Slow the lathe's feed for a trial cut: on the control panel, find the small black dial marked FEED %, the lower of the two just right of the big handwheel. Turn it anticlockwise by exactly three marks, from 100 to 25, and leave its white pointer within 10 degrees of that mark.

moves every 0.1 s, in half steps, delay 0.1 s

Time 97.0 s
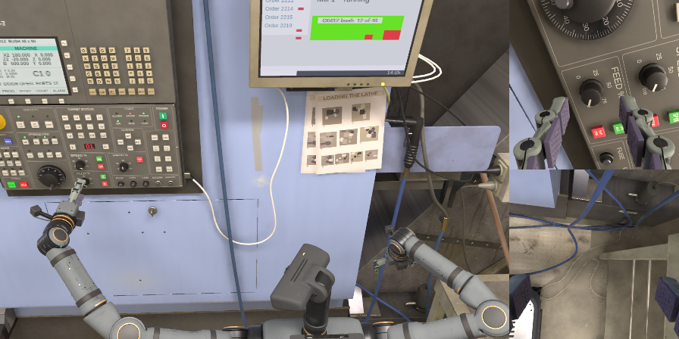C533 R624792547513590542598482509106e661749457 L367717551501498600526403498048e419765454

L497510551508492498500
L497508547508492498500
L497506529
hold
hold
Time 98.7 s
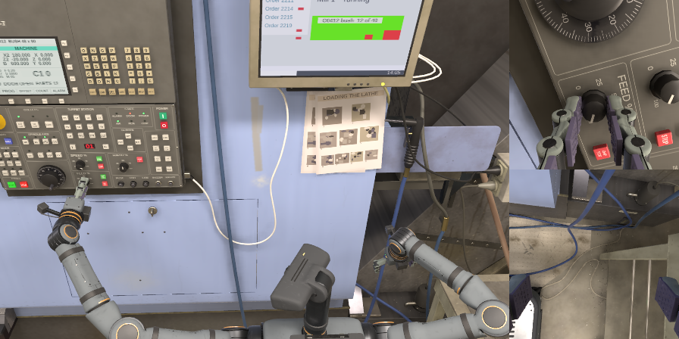C533 R624792547513590542598482509106e661749457 L367718559496493600526404494023e417768456

L495504503502506404500
L495504503504508378500
L495504503505510367500
L495504503505510362500
L496504505505510362500
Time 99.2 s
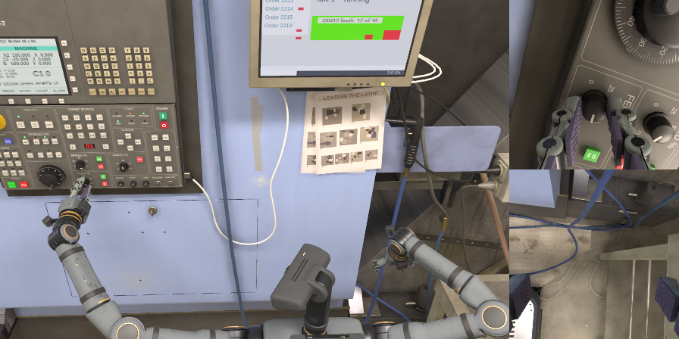C533 R624792547513590542598482509106e661749457 L367718559495493600454412491023e417768456

L496504505504510360500
L496504505506510359500
L495504503506510359500
L495504503507510361500
L495504503505510362500
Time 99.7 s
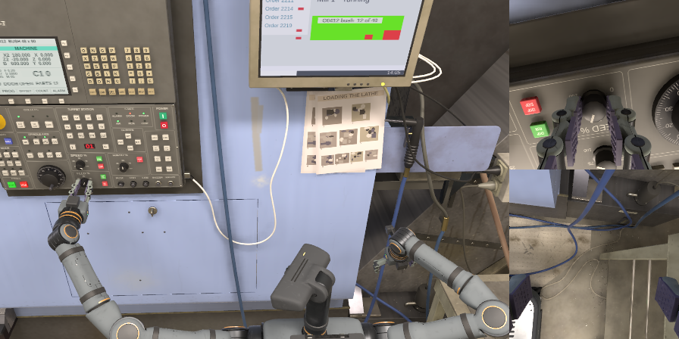C533 R624792547513590542598482509106e661749457 L367718559495493600400494495023e418768456

L495504503505510362500
L496504505505510362500
L496504505506510364500
L496504505505510371500
L496504505506508398500
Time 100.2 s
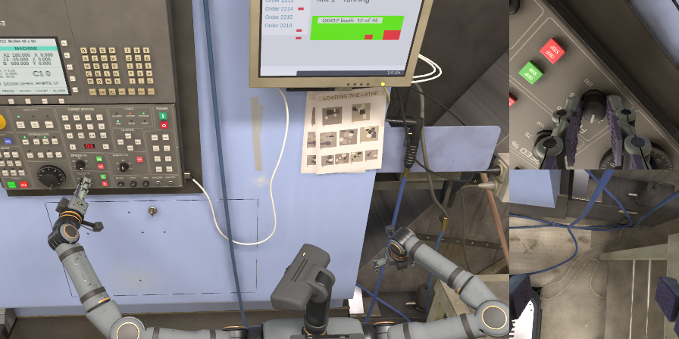C533 R624792547513590542598482509106e661749457 L367718559495493600441581503023e418768456

L495502503503506437500
hold
hold
hold
hold
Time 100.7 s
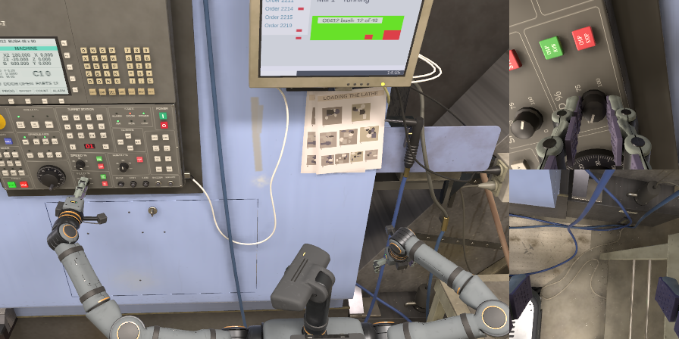C533 R624792547513590542598482509106e661749457 L367718559496493600474596506023e418767456

L497502504500500500530
hold
hold
hold
hold
hold
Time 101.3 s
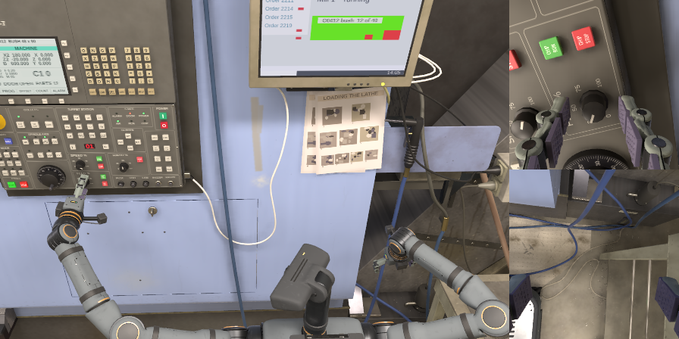C533 R624792547513590542598482509106e661749457 L367718559496493600474596506052e418767456

L495502503
hold
L495504491498502501500
L499506471496504500500
L500506448491508500500
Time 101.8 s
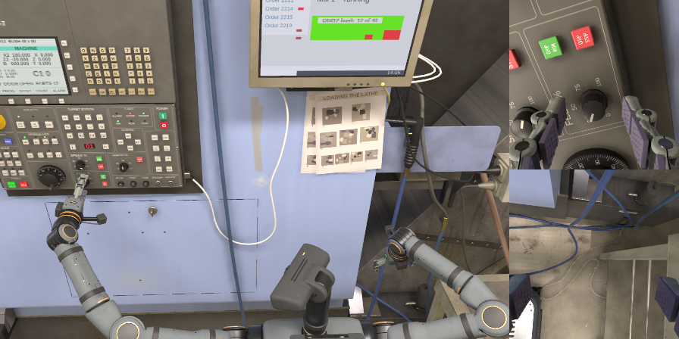C533 R624792547513590542598482509106e661749457 L367718558496494600474596505053e418767456

L501508428488510499500
L501508420487512500500
L503510424488512499500
L502510443489510501500
L501508468
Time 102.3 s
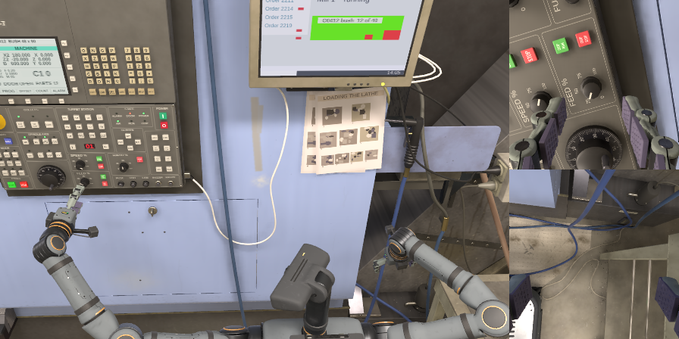C533 R624792547513590542598482509106e661749457 L368719543503501600474597500053e417773455

hold
hold
hold
L496502502
hold
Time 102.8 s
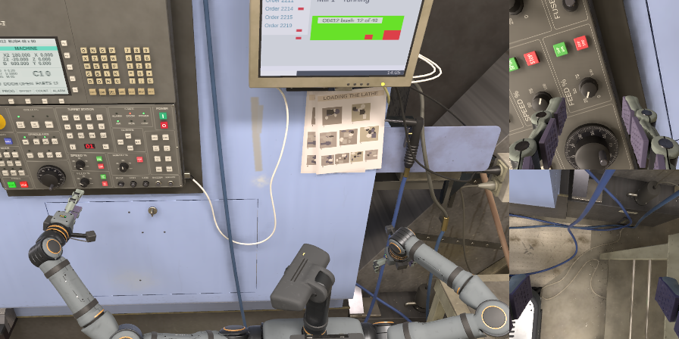C533 R624792547513590542598482509106e661749457 L368720540505503600474596498053e417773454

hold
hold
hold
hold
hold
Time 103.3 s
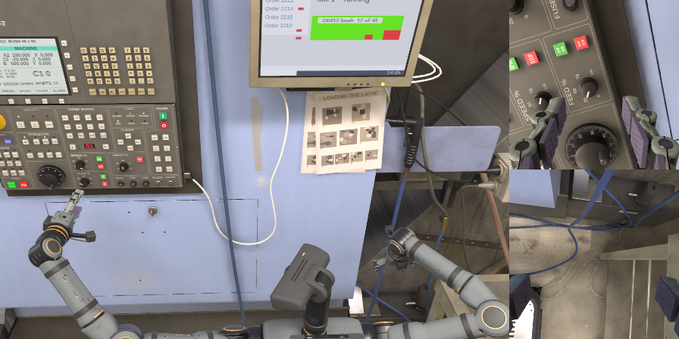C533 R624792547513590542598482509106e661749457 L368720540505503600474596498053e417773454

done
